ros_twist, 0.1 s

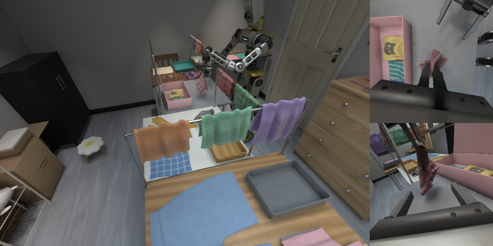R 494 -26 935, 50 83 -24, 86 -52 0, 95. L 553 101 1026, 12 -31 -94, -96 19 -19, 10. Base. Camera 971 1453 1583, -12 -76 -64, -98 21 -6

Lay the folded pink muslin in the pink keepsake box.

right_twist: {linear: {x: 0.018, y: 0.033, z: 0.007}, angular: {x: 0.00, y: 0.00, z: -0.14}}
right_gripper: {position: 0.095}
left_twist: {linear: {x: -0.008, y: -0.005, z: 0.004}, angular: {x: 0.05, y: 0.00, z: 0.35}}
left_gripper: {position: 0.007}
cmd_vel: {linear: {x: 0.000, y: 0.000}, angular: {z: 0.00}}
